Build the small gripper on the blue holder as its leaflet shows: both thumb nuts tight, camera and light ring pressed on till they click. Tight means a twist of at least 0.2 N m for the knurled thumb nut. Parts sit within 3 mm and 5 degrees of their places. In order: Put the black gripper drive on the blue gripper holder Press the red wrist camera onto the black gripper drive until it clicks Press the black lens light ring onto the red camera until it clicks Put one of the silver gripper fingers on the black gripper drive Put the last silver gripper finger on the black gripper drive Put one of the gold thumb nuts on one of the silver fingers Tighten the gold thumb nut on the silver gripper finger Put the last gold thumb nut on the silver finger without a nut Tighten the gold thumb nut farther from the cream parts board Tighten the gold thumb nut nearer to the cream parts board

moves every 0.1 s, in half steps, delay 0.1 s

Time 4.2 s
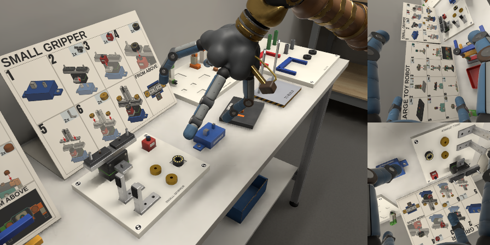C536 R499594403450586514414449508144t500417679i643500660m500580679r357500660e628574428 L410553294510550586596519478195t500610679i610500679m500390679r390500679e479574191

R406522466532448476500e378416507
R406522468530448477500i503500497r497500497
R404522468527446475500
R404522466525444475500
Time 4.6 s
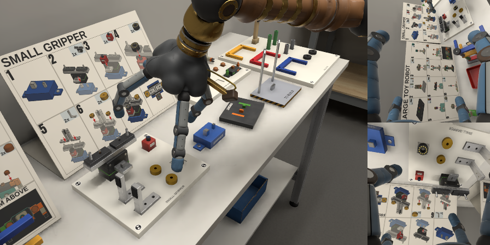C536 R478600396462591517413471461145t500417679i646500657m500582679r354500657e601556429 L410553294510550586596519478195t500610679i610500679m500390679r390500679e479574191

R408522468523446475500
R414524469521450475500e389448442
R433524477514462482500e418464449
R464522488507478491500
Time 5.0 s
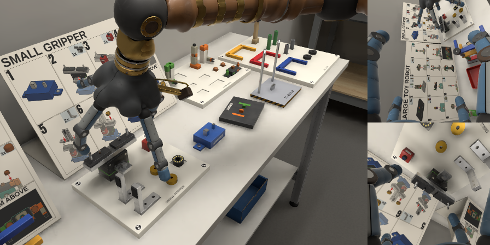C536 R458606389474594520432497427145t500418679i646500657m500582679r354500657e575543419 L409553293510550586596519478195t500610679i610500679m500390679r390500679e479574191

R488516497504490498500
hold
hold
hold
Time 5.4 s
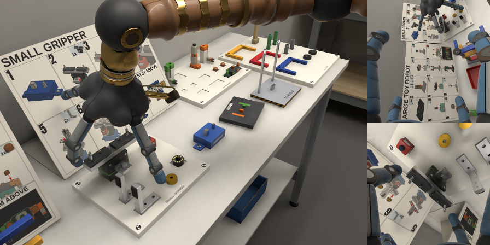C536 R455609388475595520437500422145t500418679i646500657m500582679r354500657e569542414 L410553294510550586596519478195t500610679i610500679m500390679r390500679e479574191

L502498500
hold
hold
R506496499
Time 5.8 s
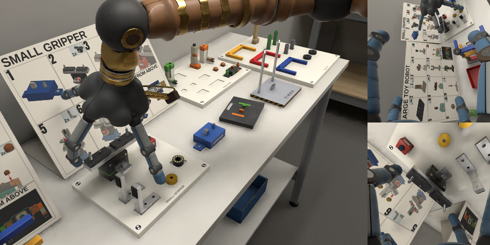C536 R454609388475595520437500422145t500418679i646500657m500582679r354500657e569542414 L410553294510550586596519478195t500610679i610500679m500390679r390500679e479574191

hold
hold
hold
R500502502t500498500m500503500
R498508502
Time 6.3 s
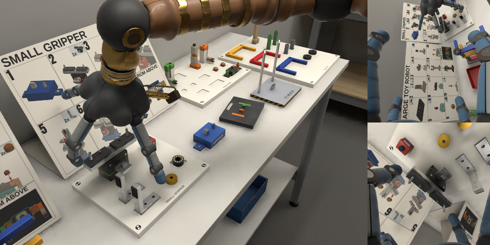C536 R455609388475595520437500422145t500418679i646500657m500582679r354500657e569542415 L410553294510550586596519478195t500610679i610500679m500390679r390500679e479574191

R498514500500498502500m500502500
R498520500
R500524500
R502524498t500504500m500497500
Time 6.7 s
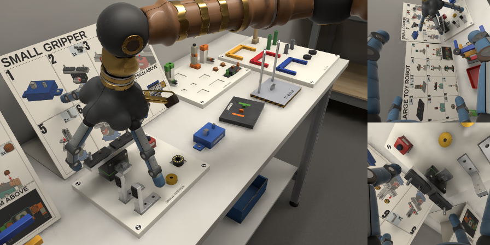C536 R454612389474594520438500422149t500416679i646500657m500584679r354500657e569544414 L410553294510550586596519478195t500610679i610500679m500390679r390500679e479574191

R504518500500500500500t500510500m500492500
R504510502t500512500m500488500
Rm500488500
Rt500494500m500499500
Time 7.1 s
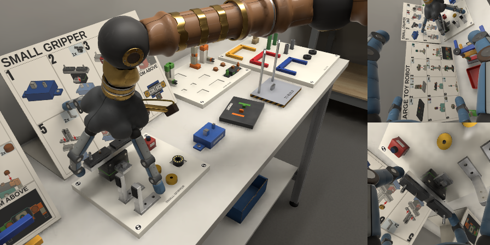C536 R454617389474595520438500422134t500424679i646500657m500577679r354500657e569546413 L410553294510550586596519478195t500610679i610500679m500390679r390500679e479574191

R502498498t500502500i497500503m500490499r503500503
Rt500515499i493500506m500473497r507500506
Rt500532495i493500506m500455489r507500506
Rt500531495i492500506r508500506
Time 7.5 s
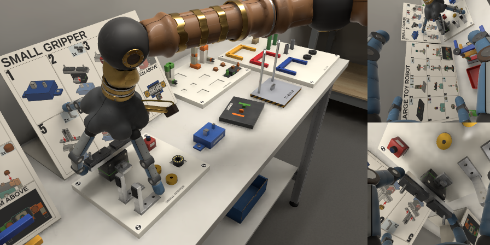C536 R453617388474595520438500422127t500424679i644500660m500571679r356500660e569546413 L410553294510550586596519478195t500610679i610500679m500390679r390500679e479574191

Rt500534493i492500506m500455487r508500506
Ri492500506r508500506
R504494500i492500505r508500505
R504482502i492500505r508500505
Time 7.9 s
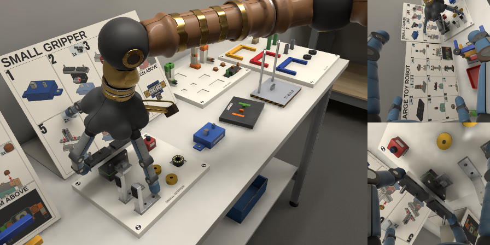C536 R453617388474595520438500422125t500426679i634500667m500570679r366500667e569546413 L410553294510550586596519478195t500610679i610500679m500390679r390500679e479574191

R511466505i492500505r508500505
R532448517i492500505r508500505e519476524
R556440530i492500504r508500504e539474540
R577452542e560484550
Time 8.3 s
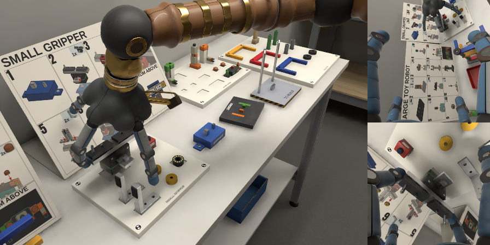C536 R456611390474594520438500422125t500426679i624500673m501570679r376500673e572543416 L409553294510550586596519478195t500610679i610500679m500390679r390500679e479574191

R588470549e572496550
R592482552i496500501r504500501e578502548
R592490550e581504543
R592496550e585506539
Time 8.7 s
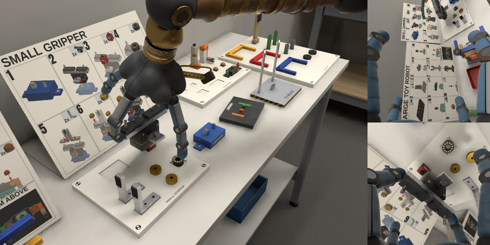C536 R474604400474594520438500422125t500426679i618500676m501570679r382500676e589542428 L410553294510550586596519478195t500610679i610500679m500390679r390500679e479574191

R594498552e588508534
R594502552e590506530
R594502550e591504526
R590504548m498454488e589506520
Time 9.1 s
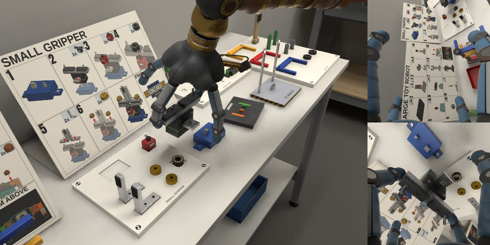C536 R494604412474594520438500421125t500426679i615500677m501570679r385500677e610543437 L410553294510550586596519478195t500610679i610500679m500390679r390500679e479574191

R579508544e578506513
R553514528e551508506
R528516515e522510500
R511510505e506506499
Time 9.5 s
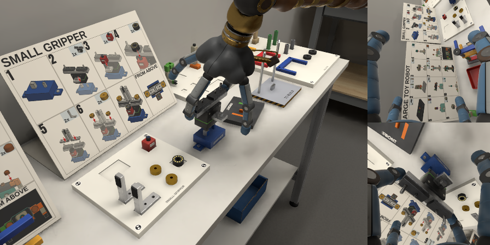C536 R511606421474594520438500421125t500426679i615500677m500570679r385500677e628545440 L410552294510550586596519478195t500610679i610500679m500390679r390500679e479574191

Re498500500
hold
hold
R504500500
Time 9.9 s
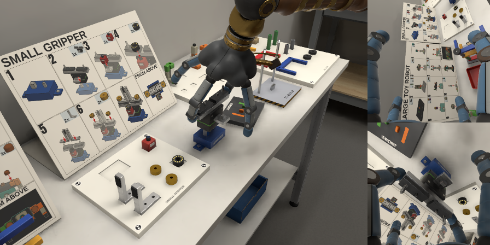C536 R512608421474595520438500422125t500426679i615500677m500570679r385500677e629546440 L409553294510550586596519478195t500610679i610500679m500390679r390500679e479574191

R502504500498500498500
R500504500
R500504500498498500500
R504506500
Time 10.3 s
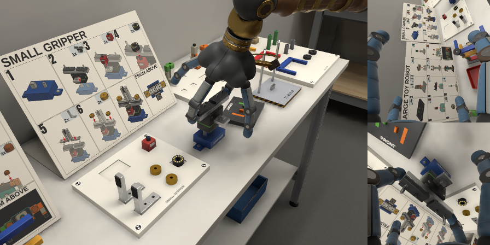C536 R511609421475595519438500421125t500426679i615500677m500570679r385500677e629547440 L410553294510550586596519478195t500610679i610500679m500390679r390500679e479574191

R504504500500500500500
R504506500
R504510500m502454488
hold
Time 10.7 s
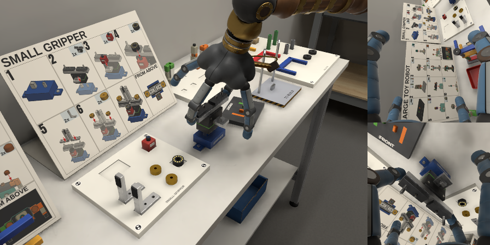C536 R511610421475595519439500421125t500426679i615500677m498571679r385500677e629547439 L410553293510550586596519478195t500610679i610500679m500390679r390500679e479574191

hold
R504500500
R504494500
R504492500500498500500
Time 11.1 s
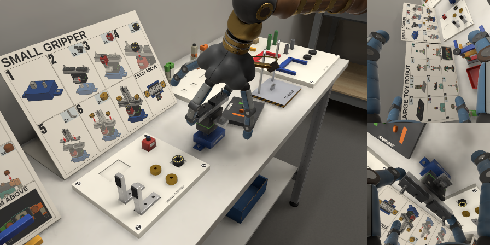C536 R511610421475595519439500421125t500426679i615500677m498571679r385500677e629547439 L410553294510550586596519478195t500610679i610500679m500390679r390500679e479574191

R506492499500496500500
R506492499
hold
hold
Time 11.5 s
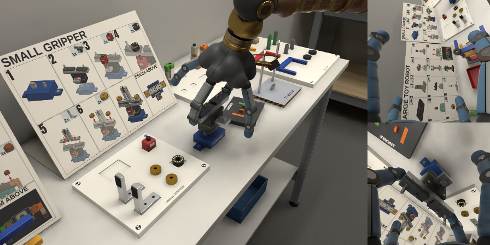C536 R512610421475595518440500420125t500426679i615500677m501571679r385500677e629547440 L410553294510550586596519478195t500610679i610500679m500390679r390500679e479574191

hold
R502496500498502500500
R500496502498504500500
R500498502
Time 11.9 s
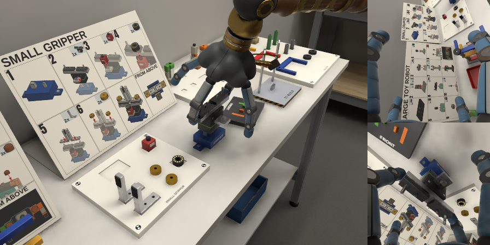C536 R512610421475595518439499421125t500426679i615500677m501571679r385500677e629547440 L410553294510550586596519478195t500610679i610500679m500390679r390500679e479574191

hold
R504500498
hold
R504500500t500532494m498454487
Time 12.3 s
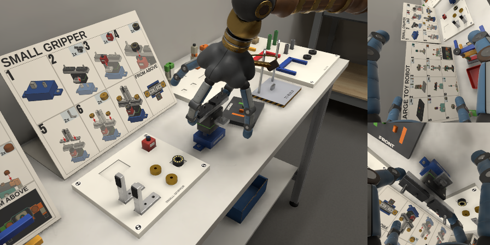C536 R511610421475595518439499421125t500426679i615500677m501571679r385500677e629547439 L410553294510550586596519478195t500610679i610500679m500390679r390500679e479574191

R502498502
R502498500
hold
R504498498
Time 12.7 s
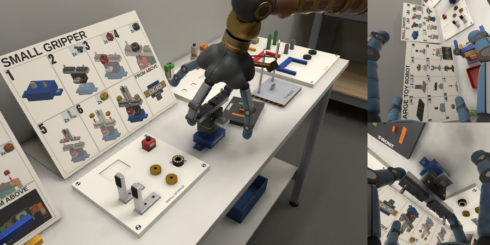C536 R511611422475595518439499421125t500426679i615500677m500570679r385500677e629548439 L410553294510550586596519478195t500610679i610500679m500390679r390500679e479574191

R506498499
R504498502
R502498502
hold
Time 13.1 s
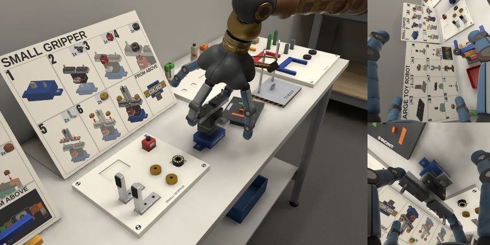C536 R511611422475595518439499421125t500426679i615500677m500570679r385500677e629548439 L410553294510550586596519478195t500610679i610500679m500390679r390500679e479574191

R504498500
hold
hold
hold
R502504500
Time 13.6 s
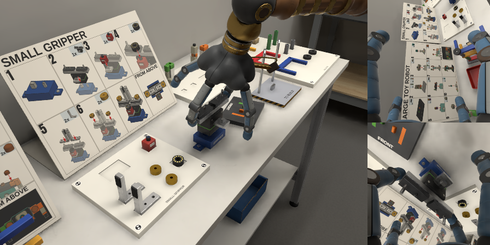C536 R511611422475595518439499421125t500426679i615500677m500570679r385500677e629548439 L410553294510550586596519478195t500610679i610500679m500390679r390500679e479574191

R502510500
R504510500
R504506500e498500500
R504502500e496498500
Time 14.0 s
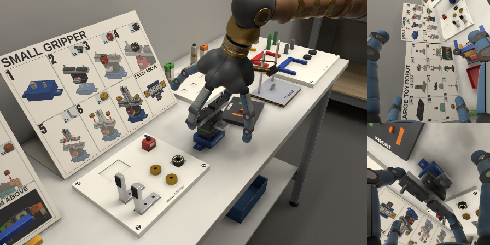C536 R511614422475595518439499421125t500426679i615500677m500570679r385500677e629549439 L410553294510550586596519478195t500610679i610500679m500390679r390500679e479574191

Re494500499
hold
hold
R502500500t500525496m500464492
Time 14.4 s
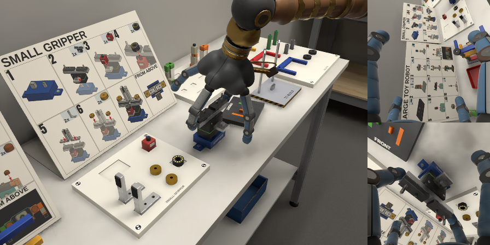C536 R511614422476595518439499421125t500426679i615500677m500570679r385500677e629549439 L410553294510550586596519478195t500610679i610500679m500390679r390500679e479574191

R502498500t500508499m500487499
Rt500499500m500501500
Rt500499500m500501500
Rt500499500m500502500
R502496500t500498500m500502500
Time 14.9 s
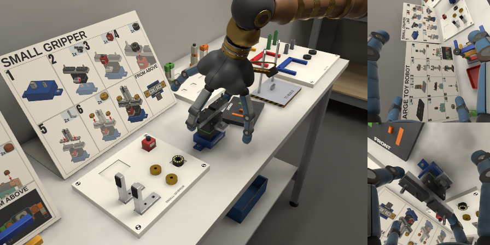C536 R511614421475595518439499421130t500423679i615500677m500573679r385500677e629549439 L410553294510550586596519478195t500610679i610500679m500390679r390500679e479574191

R502488500t500497501i502500499m500503500r498500499
R500474498500498500500t500497501
R487458495502484496500t500496500i511500495m500505500r489500495
R473448493505468489500t500490499i530500481m500497500r470500481
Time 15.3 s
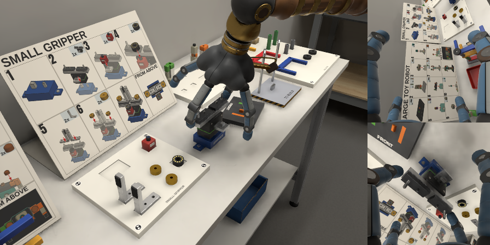C536 R511610421475595518441500420136t500420680i617500676m500575679r383500676e629548439 L410553294510550586596519478195t500610679i610500679m500390679r390500679e479574191

R462456488504456485500t500497499m500490500
R456468487504450483500t500502500m500488500e431446498
R454480487504448483500t500503500m500488500e427452492
R454486485504446485500t500502500m500488500
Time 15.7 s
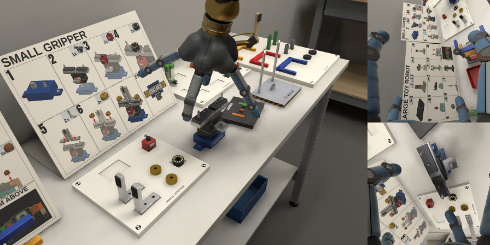C536 R501602419482597514473508404130t500417679i645500658m500567679r355500658e617536440 L409553294510550586596519478195t500610679i610500679m500390679r390500679e479574191

R454490485502446486500t500506500m500488500
R454492487500446486500t500512500m500488500
R454498487501446488500t500513500m500488500
R454502485499446490500t500511500m500488500e437488475
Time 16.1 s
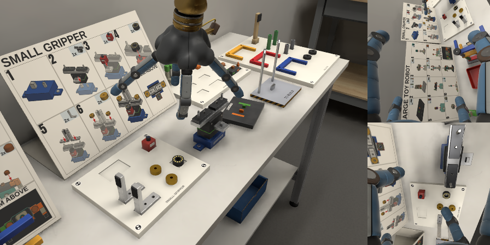C536 R491600415489599508516510402107t500426679i646500657m500553679r354500657e602530437 L410553294510550586596519478195t500610679i610500679m500390679r390500679e479574191

R454506485499446490500t500512500m500488500e434488471
R454512487499446490500t500512500m500488500
R454524485497446490500t500512500m500487500
R456536485497448492500t500512500m500487500
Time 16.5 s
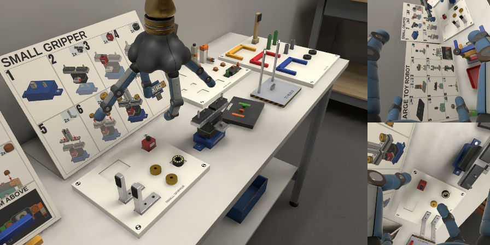C536 R480603412496600503556505418077t500441679i646500657m500538679r354500657e588527430 L410553294510550586596519478195t500610679i610500679m500390679r390500679e479574191

R467552490497458494500t500513500m500494500
R479564492498472498500t500513500m500494500e462528470
R492554497500486500500t500513500
R500532500t500513500
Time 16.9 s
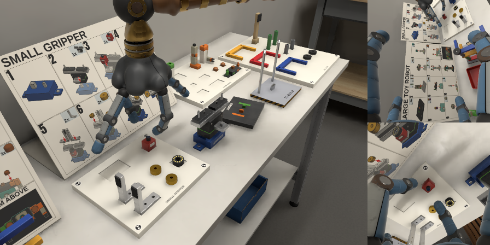C536 R472616409501600500578499437051t500457679i646500657m500528679r354500657e576533423 L409553294510550586596519478195t500610679i610500679m500390679r390500679e479574191

R504514500t500513499m500499499
R504504500t500503498i500500501m500495497r501500501
Rt500507496i495500505m500485493r505500505
Rt500504501i499500500m500501501r500501500
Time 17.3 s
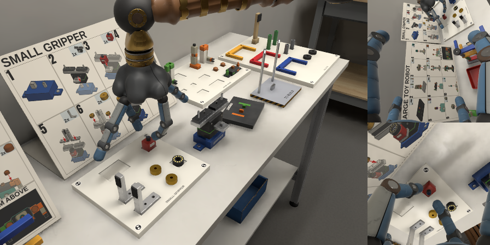C536 R472619409500600500578500437035t500469678i646500657m500524678r354500658e576535422 L410553294510550586596519478195t500610679i610500679m500390679r390500679e479574191

Rt500506499i499500501m500495498r502500501
R504500500t500498502i503500497m500511503r497500498
R504506500m500508502
R504514500
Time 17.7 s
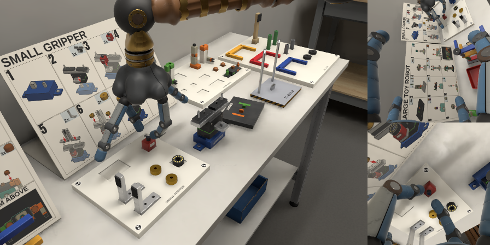C536 R472619409500600500578500437030t500473678i645500658m500523677r356500659e576535422 L410553294510550586596519478195t500610679i610500679m500390679r390500679e479574191

R504524500500502502500i504500497
R502530500t500503500i503500497m500498500
R502526500t500505500i503500497m500496500
R504518500t500505500m500495500
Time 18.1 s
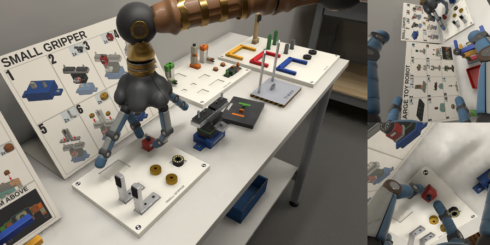C536 R472625409500600500577500436035t500473679i645500658m500527679r354500658e576538421 L410553294510550586596519478195t500610679i610500679m500390679r390500679e479574191

R504506500500500500500t500505500m500496500
Rt500505500m500495500
Rt500505500m500495500
Rt500505500m500495500
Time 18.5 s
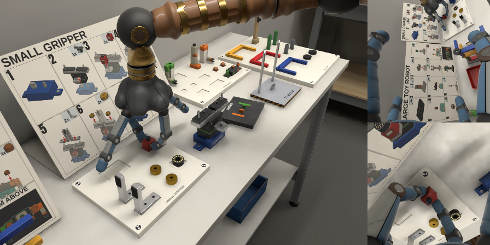C536 R472627409500600500577500436023t500479679i646500657m500522679r354500658e576540421 L410553294510550586596519478195t500610679i610500679m500390679r390500679e479574191

Rt500501499m500498499
Rt500504497i497500502m500493496r502500502
R504498500t500508495i493500506m500487493r507500506
R504488500t500510495i492500506m500485492
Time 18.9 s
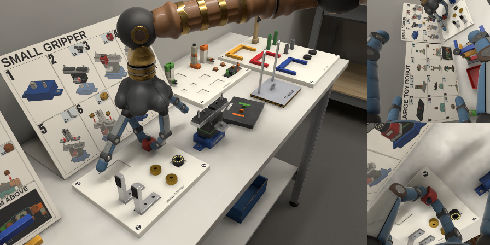C536 R472627409500600500577500436020t500480679i644500659m500520679r355500658e576539421 L410553294510550586596519478195t500610679i610500679m500390679r390500679e479574191

R505478493i492500506m500486492r508500506
R515472476t500510495i492500506r508500506e503486506
R526472461i492500505r508500506e507486509
R529484453i492500505m500487493r508500505e509496507
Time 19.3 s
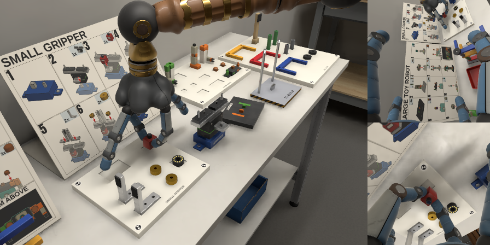C536 R474622406500600501577501436019t500481678i634500666m500519678r365500666e577537422 L410553294510550586596519478195t500610679i610500679m500390679r390500679e479574191

R527498453498498500500i492500505r508500505e504508502
R517512472i492500505r508500505e498512496
R507516491i492500504r508500505
R504512498i492500504r508500504
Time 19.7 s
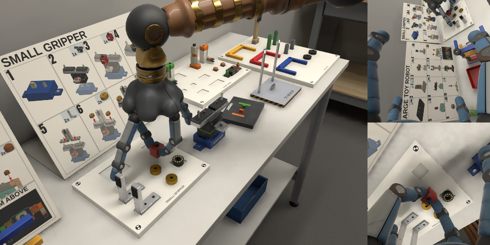C536 R479623398499600500578501437019t500481678i624500673m500519678r375500673e580537424 L410553294510550586596519478195t500610679i610500679m500390679r390500679e479574191

Ri493500504
hold
Rr504500501
hold
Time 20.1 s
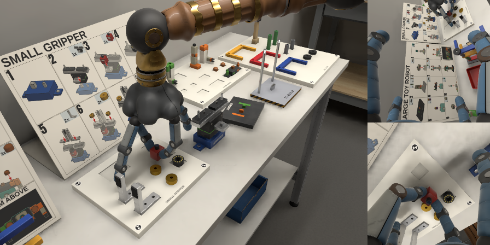C536 R479624398500600500578500437019t500481678i617500677m500519678r382500676e580538424 L410553294510550586596519478195t500610679i610500679m500390679r390500679e479574191

R502502502
R502508502
R504508500
R504504500
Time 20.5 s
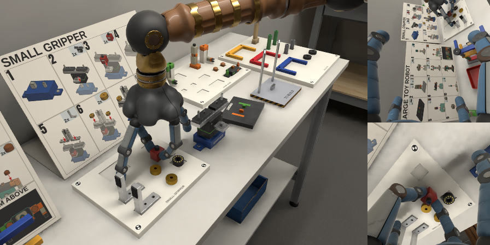C536 R479625398500600500578500437019t500481678i616500677m500519678r385500677e580539423 L410553294510550586596519478195t500610679i610500679m500390679r390500679e479574191

R502502500
hold
hold
hold
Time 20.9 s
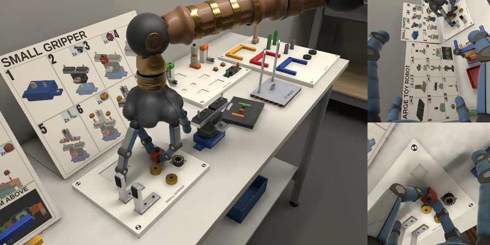C536 R479626398500600500578500437019t500481678i616500677m500519678r385500677e580540423 L410553294510550586596519478195t500610679i610500679m500390679r390500679e479574191

Rt500505498m500494497
R504496502t500499500m500501500
hold
Rt500498500m500501500
Rt500498500m500502500
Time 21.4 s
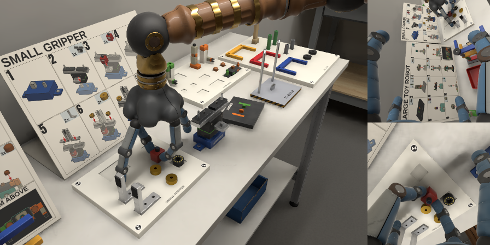C536 R479626398500600500578500437022t500479679i616500677m500521679r385500677e580540423 L410553294510550586596519478195t500610679i610500679m500390679r390500679e479574191

R502496500t500500499i504500498m500500499r496500498
R502484500t500495500i509500496m500505500r491500496
R504468500t500491500i517500490m500508500r481500490
R504442500500504500500i517500490r482500490
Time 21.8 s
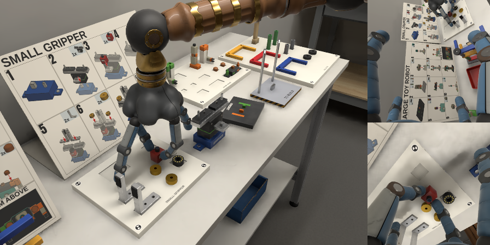C536 R479624398500600500578500437028t500476679i622500674m500524678r379500674e580539424 L410553294510550586596519478195t500610679i610500679m500390679r390500679e479574191

R502420500500510500500i515500490r484500490e494460505
R502406500500524500500i513500490r487500491e492448505
R502404498500538500500i507500494r491500493
R504426500500548500500m500501500
